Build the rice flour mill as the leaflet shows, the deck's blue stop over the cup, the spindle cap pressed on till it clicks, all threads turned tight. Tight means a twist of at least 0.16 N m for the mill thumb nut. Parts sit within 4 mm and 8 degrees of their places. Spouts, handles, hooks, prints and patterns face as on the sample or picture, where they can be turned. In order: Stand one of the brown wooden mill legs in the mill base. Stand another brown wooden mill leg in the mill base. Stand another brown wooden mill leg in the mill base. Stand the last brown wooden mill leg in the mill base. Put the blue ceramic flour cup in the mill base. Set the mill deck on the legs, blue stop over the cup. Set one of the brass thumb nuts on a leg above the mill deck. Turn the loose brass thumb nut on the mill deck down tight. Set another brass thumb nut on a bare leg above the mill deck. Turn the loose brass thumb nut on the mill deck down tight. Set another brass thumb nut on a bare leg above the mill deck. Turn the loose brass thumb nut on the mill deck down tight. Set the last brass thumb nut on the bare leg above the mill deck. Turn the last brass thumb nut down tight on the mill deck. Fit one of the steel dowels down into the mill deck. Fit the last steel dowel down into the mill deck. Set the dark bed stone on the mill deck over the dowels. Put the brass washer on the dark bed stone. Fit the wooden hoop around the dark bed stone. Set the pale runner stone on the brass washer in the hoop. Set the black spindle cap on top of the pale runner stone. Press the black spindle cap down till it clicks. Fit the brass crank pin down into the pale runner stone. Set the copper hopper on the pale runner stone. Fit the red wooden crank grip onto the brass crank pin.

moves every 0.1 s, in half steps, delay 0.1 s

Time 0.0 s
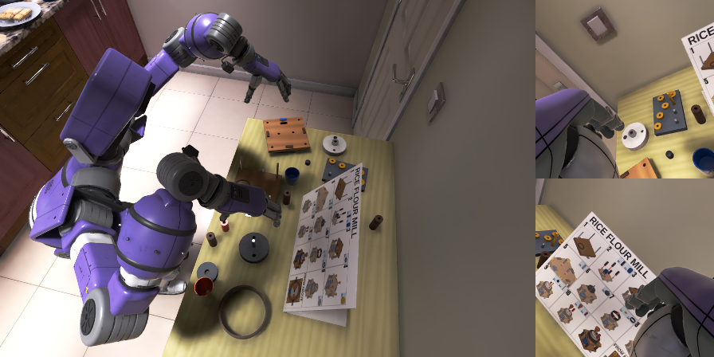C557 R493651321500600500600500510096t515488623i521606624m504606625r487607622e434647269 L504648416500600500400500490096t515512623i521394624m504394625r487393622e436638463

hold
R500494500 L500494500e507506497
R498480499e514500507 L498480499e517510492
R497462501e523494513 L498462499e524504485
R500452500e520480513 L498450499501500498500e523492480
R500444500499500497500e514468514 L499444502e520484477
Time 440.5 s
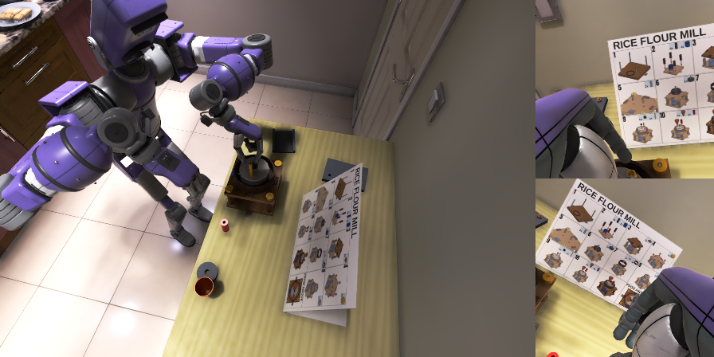C557 R454658344501600500594499465014t515533625i521561625m504561625r487561622e368637321 L491674378503593464400500491008t515469625i516437626m506456574r490460566e496639461

L500500500
hold
hold
Lt500496500i500503500
Lt500494500i500505500
Lt500494500i500506500
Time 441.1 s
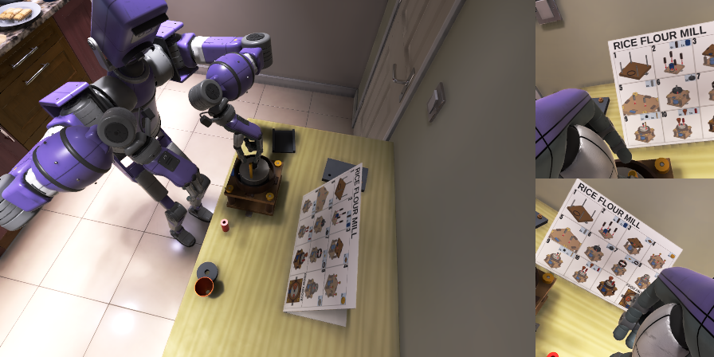C557 R454658344501600500594499465014t515533625i521561625m504561625r487561622e368637321 L491673378503594465400500491005t515467625i516438626m506456574r490460566e496639460

Lt500494500i500506500
Lt500494500i501506500
Lt500494500i501506500
Lt500494498i501507498
Lt501487495i502514495m500500498r500500497
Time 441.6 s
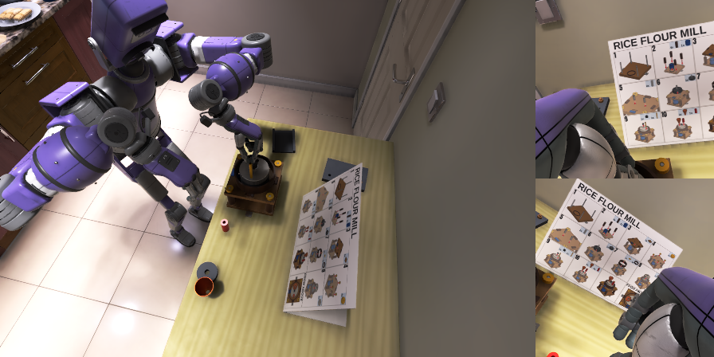C557 R454658344501600500594499465014t515533625i521561625m504561625r487561622e368637321 L491673378503594465400500491000t515459625i516446626m506456574r490460566e496639460

Lt501488496i502512496m500500497
Lt500497499i500499500m500500497r500500497
Lt500497499r500500499
Li500498500m500501501r500500501
Lm500501502r500500502
Lm500500503r500500502
Lr500500502
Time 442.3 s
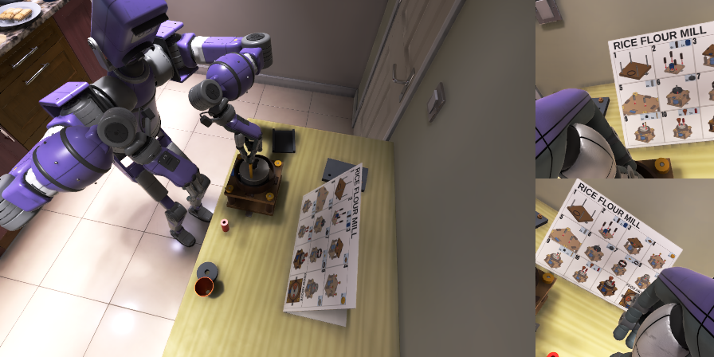C557 R454658344501600500594499465014t515533625i521561625m504561625r487561622e368637321 L491673378503594465400500491000t514461625i517450625m506457573r490460565e496639460

L500502500
L500506500t500497499
L500510500
L500512500
L500512500
L500514500t501496499i500499500
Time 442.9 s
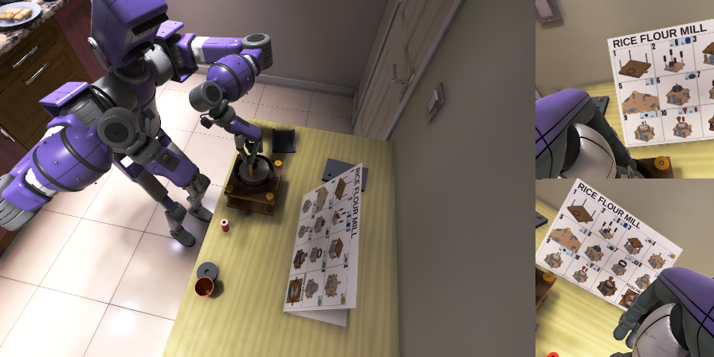C557 R454658344501600500594499465014t515533625i521561625m504561625r487561622e368637321 L491675378503594465400500491000t514461625i517450625m506456574r490460566e496640460

L500516500t501487497i501507497m500500498r500500498
L501518498m500500497r500500497
L501522498m500500497
L500526500t501486496i501506498m500500498r500500498
L500528500
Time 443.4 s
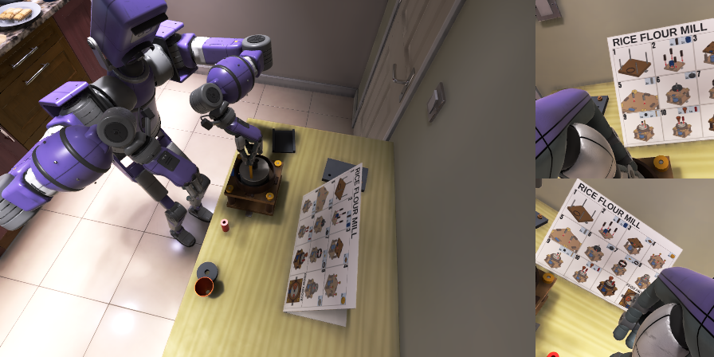C557 R454658344501600500594499465014t515533625i521561625m504561625r487561622e368637321 L491676378504593464400500491000t515462626i517452625m506456571r490460563e496641461

L500530500m500500499
L503500499502500501500
hold
L502502497
hold
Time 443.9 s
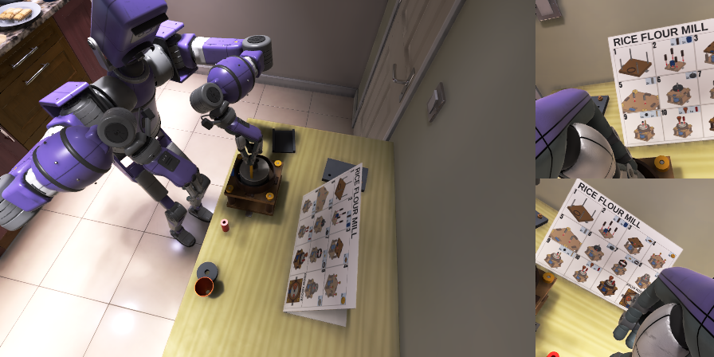C557 R454658344501600500594499465014t515533625i521561625m504561625r487561622e368637321 L491676378504593464400500491000t514460625i518450625m506456570r490460562e496641461

hold
hold
L500504500502500501500
L500508500
L500512500503502502500
L500516500
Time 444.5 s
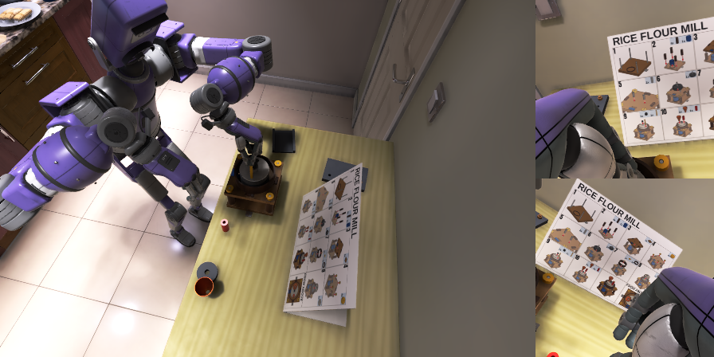C557 R454658344501600500594499465014t515533625i521561625m504561625r487561622e368637321 L491677378503593464400500491000t514460625i518450625m506456570r490460562e496641460

L500522500
L500526500
L500530500
L498534499
L498538499
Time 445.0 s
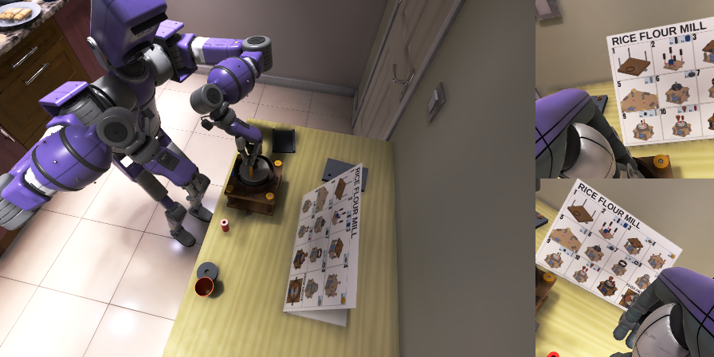C557 R454658344501600500594499465014t515533625i521561625m504561625r487561622e368637321 L491677378504593464400500491000t514460625i518451625m506456570r490460562e497642461

L498542499
L500542500
L500540500
L498540499
L498542499
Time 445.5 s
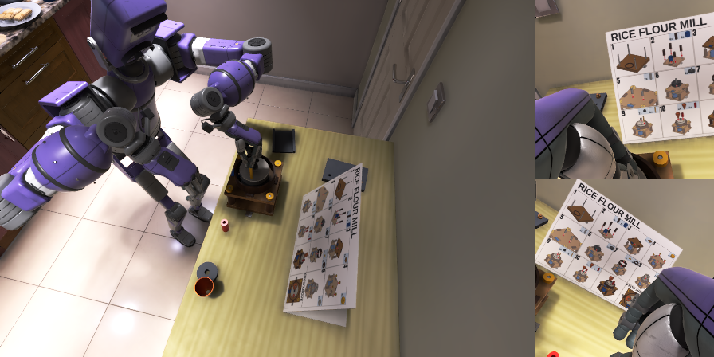C557 R454658344501600500594499465014t515533625i521561625m504561625r487561622e368637321 L491680378504593464400500491000t514460626i518451625m506456570r490460562e497644461

L498546499
L504502498502500501500
L504502498505500503500
hold
hold
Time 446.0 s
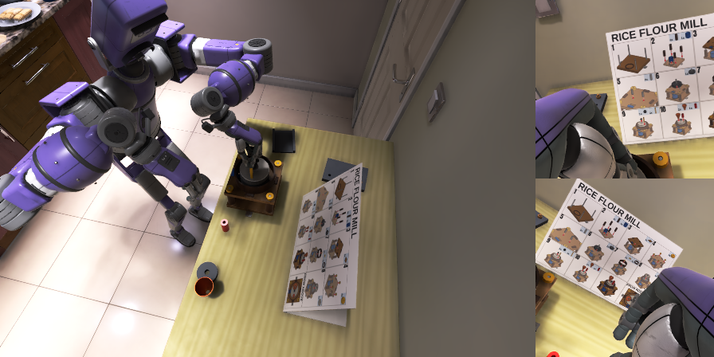C557 R454658344501600500594499465014t515533625i521561625m504561625r487561622e368637321 L491679378503593464400500491000t514460625i518450625m506456570r490460562e497644460

hold
L500506500
hold
Rt500495501i500506502m500502501
Rt499482502i501521503m500514502r501490492
Rt499467501i502531501m501530502r502480474
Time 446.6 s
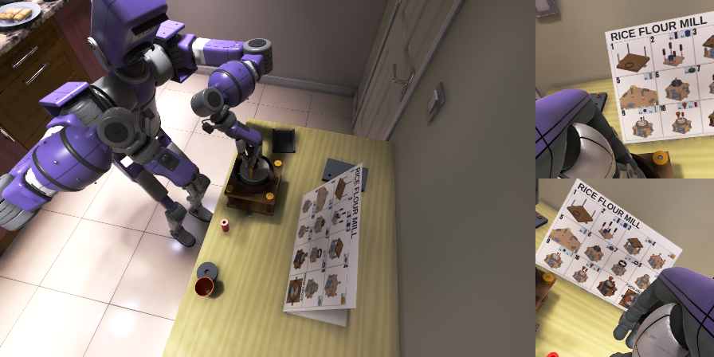C557 R454658344501600500594499465016t515532625i521563626m504562626r487561622e368637321 L491679378503593464400500491000t514460625i518450625m506456570r490460562e497644460

Rt500463498i502532498m502536500r502481459
Rt501473496i502524496m502529497r501491458
Ri501512497m501516497r501500474
hold
Rr500500496 Li501507497
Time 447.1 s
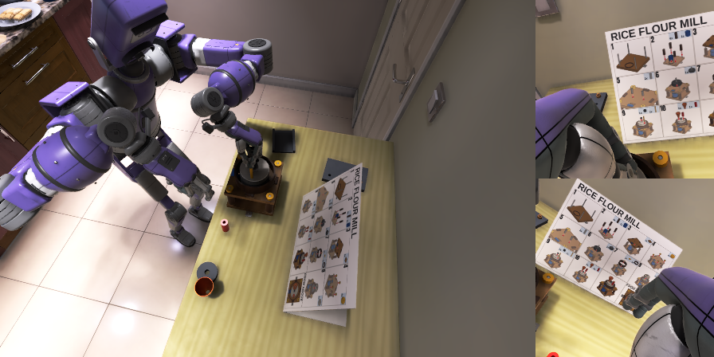C557 R454658344501600500594499465096t515489623i524604625m506604625r490540570e368637321 L491679378503593464400500491000t514460625i518450625m506456570r490460562e497644460

R501502498t500507501i500497501m500497500 L500504500t501491497i500504498m500500501r500500501
R502510489t500512501i500491501m500491500 L499492502503500502500t501497499i500500499m500500503r500500502e497478501
R503520478t500513501i500488501m500487500 L501476506504502501500t500502499i499495501m500500504r500500503e496458507
R503532463t500511500i500489500m500488500 L507460519506508499500t501507499i499489501e497454522
R502542451t500506500i500496499m500495500 L513454538508514498500t500511499i498484501r500500502
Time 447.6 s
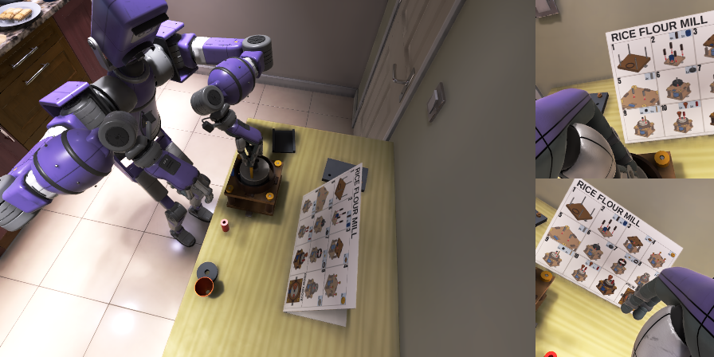C557 R455660342501600500594499465082t515499624i524596626m506597625r490540566e367639321 L491677379502594466400500492000t514462625i517450625m506456572r490460564e496639461

R503554437i500497500m500495500 L522458565511520498500t500515499i498482500
R506566427t500503500i499500500m500498500 L528468588516524498500t500513500i499486500
R506568422t500508500i500497500m500496500r500501499 L529472597518526498500t501507500
R505570421t500502500i500499500m500499500r500501500 L531474600518528498500e496490610
R505570421t500498500i500498500m500499500 L531474598518528498500
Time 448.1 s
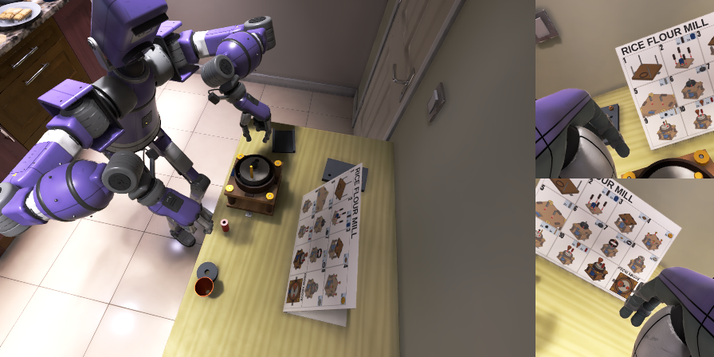C557 R456675325500600500594500465066t515508624i523590625m506589625r490540566e361646321 L497668397499597477401502510021t514478624i516429626m506456574r490460566e498635481

R505570421i500499500r500500501 L531474598518528498500
R506572420 L531474598519528496500t500499500
R505566424500500500500 L530476595518526498500
R505560431t500499500 L527478585516524498500
R503548445 L521482569514520497500i499501499
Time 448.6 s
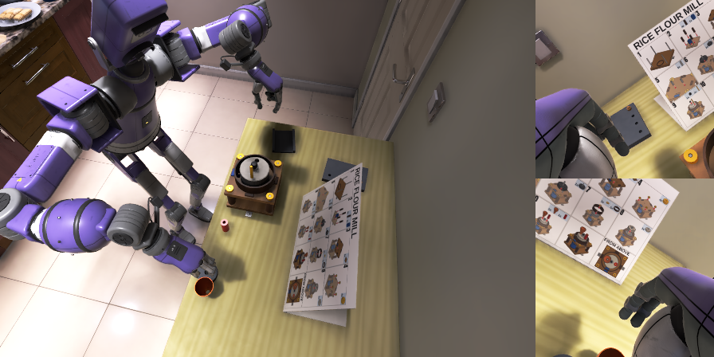C557 R457695302500600501594500465067t515506624i524588625m506588625r490541566e361652321 L506660426498600495407500537021t515478624i516428626m506456574r490460566e492636511

R503536459 L514486550511514498500
R503524471e511498498 L510490536507510500500
R500512486 L507496519e491498518
R501502496
hold
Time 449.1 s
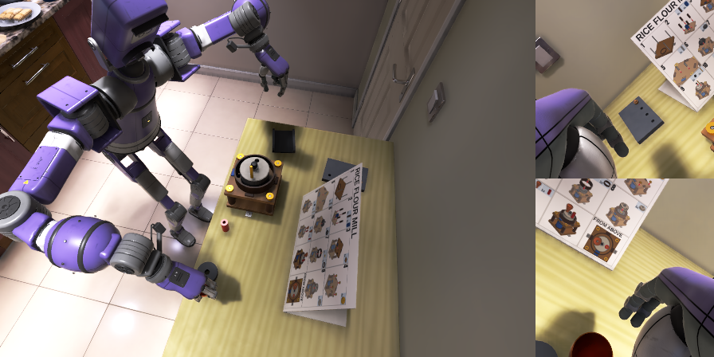C557 R458702294500600501594500465067t515506624i524588625m506588625r490541566e363652320 L509657437499600501411499546021t515478624i515429625m506456574r490460566e489636518

R500502500499500502500
hold
hold
R503508507
R505520511
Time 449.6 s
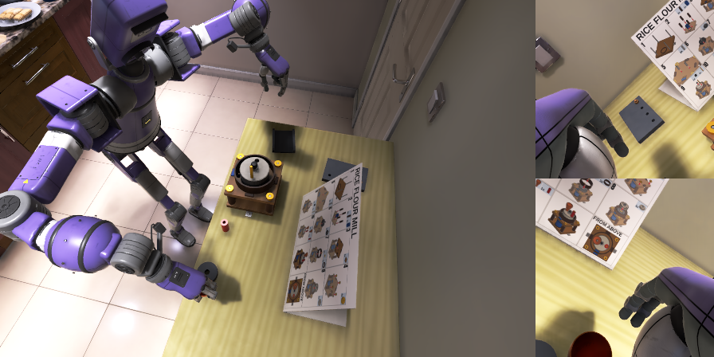C557 R458702294500600500594500465067t515506624i524588625m506588625r490541566e363652320 L509658436499600501411499546021t515478624i515429625m506456574r490460566e489636518

R508534513
R508544513
R506544509
R502542504
R500528500
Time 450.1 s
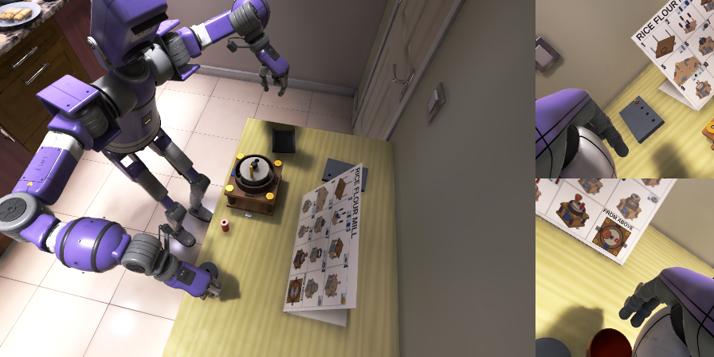C557 R459711296500600500594500466067t515506624i524588625m506588625r490541566e364654320 L509658436499600501411499546021t515478624i515429625m506456574r490460566e489636518

R500516500
hold
R500502500
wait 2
Rt500505500i500495500m500495500
hold
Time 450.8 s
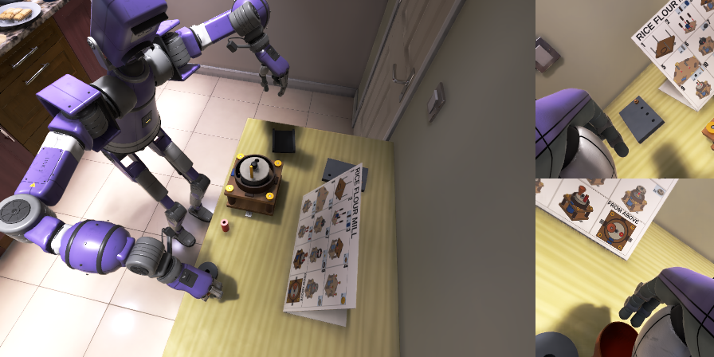C557 R459715296500600500594500465067t515506624i524588625m506588625r490541566e365655320 L509658436499600501411499546021t515478624i515429625m506456574r490460566e489636518

Rt500505500i500495500m500495500
Rt500504500i500495500m500495500
Rt500504500i500495500m500495500
Rt500504500i500495500m500495500
Rt500504500i500495500m500495500
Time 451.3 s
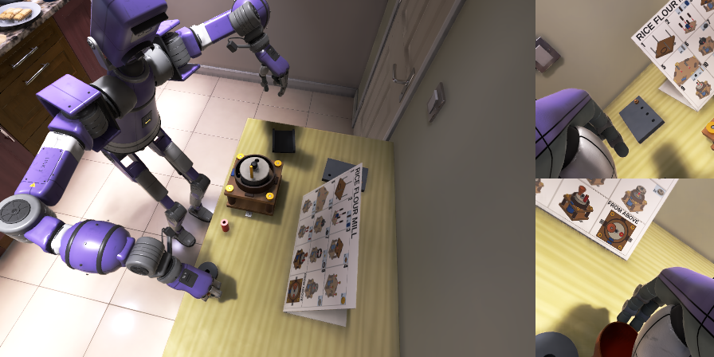C557 R459715296500600500594500465051t515513624i524579625m506579625r490541566e365655320 L509658436499600501411499546021t515478624i515429625m506456574r490460566e489636518

Rt500499500i500495500m500495500
Rt500503500i500499500m500499500
Rt500509499i500498499m500499499r500500498
Rt501515498i500497499m500497499r500500497
Ri499495499m500495498r500500497
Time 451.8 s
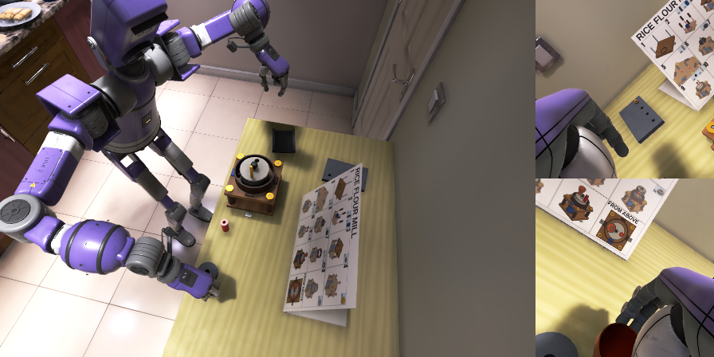C557 R459715296500600500594500465047t515515624i524577625m506577625r490541565e365655320 L509658436499600501411499546021t515478624i515429625m506456574r490460566e489636518

Rt501513498i499492499m500493498r500500497
Rr500500497
Rm500493499r500500497
R500500500r500500497
hold
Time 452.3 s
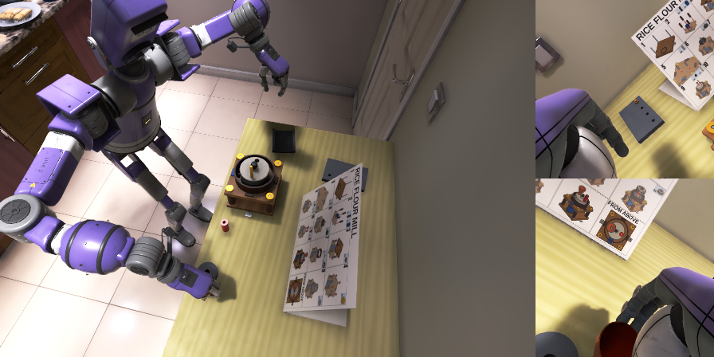C557 R459715296500600500594500465046t515516624i524577625m506577625r490541561e365655320 L509658436499600501411499546021t515478624i515429625m506456574r490460566e489636518

R500492500r500501497
R500478500
R501458503501500498500
R503440507501498498500r500501499
R504420515503496499500
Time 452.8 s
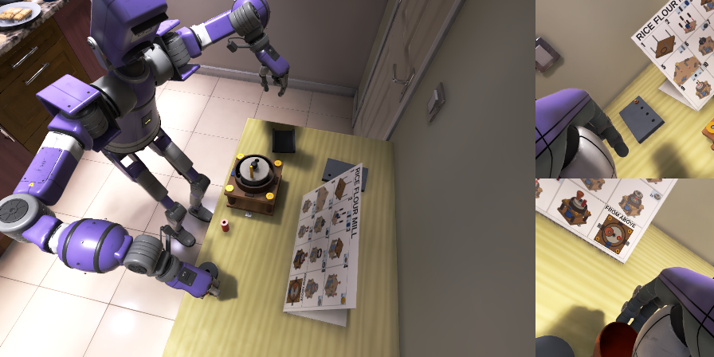C557 R459710297500600500594500465046t515515624i524577625m506576625r490542557e364654320 L509658436499600501411499546021t515478624i515429625m506456574r490460566e489636518

R511404527504494501500
R514396536506494499500
R515396542506494499500
R514396541506494499500e520468499
R515394542506492499500e527464499
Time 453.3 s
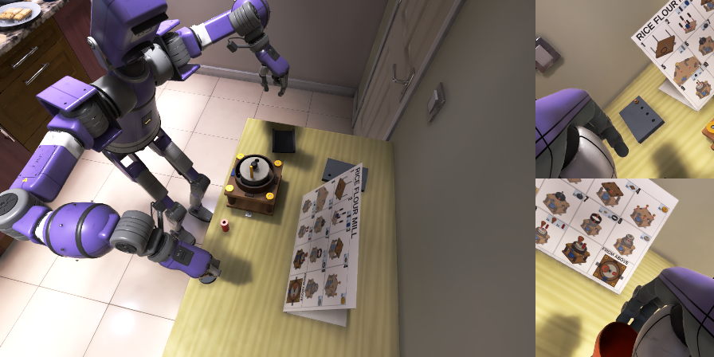C557 R463683305501600504595500470046t515515624i524576625m506576625r490543556e367647320 L509658436499600501411499546021t515478624i515429625m506456574r490460566e489637518

R515394542506492499500e529464503
R515394542506494499500e534462503
R518396546506494499500e537460506
R520406549506494499500e540460508
R525426567506494499500e539462509
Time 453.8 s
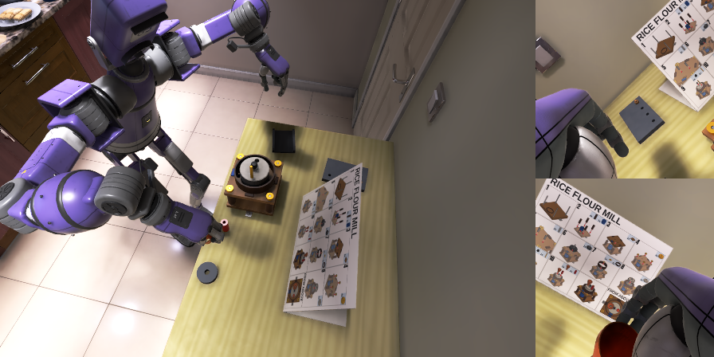C557 R467655317502600509597500477046t515515624i524576625m506576625r490543556e376637321 L509658436499600501411499546021t515478624i515429625m506456574r490460566e489636518

R533454587506492499500
R539482600506492499500
R541496607507494500500
R541500604506494499500
R541500607506492499500e548482515
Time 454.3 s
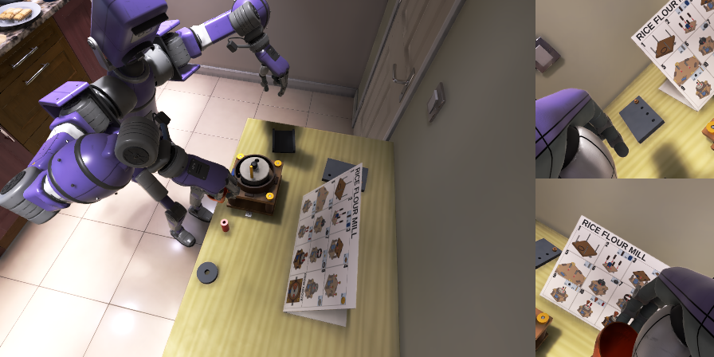C557 R476647341502599515598501482046t515515624i524576625m506576625r490543556e387632324 L509658436499600501411499546021t515478624i515429625m506456574r490460566e489637518

R540504606506492499500e548480518
R540508606506494499500e550484519
R537524599507494497500
R537548592507494497500
R534568583507494500500
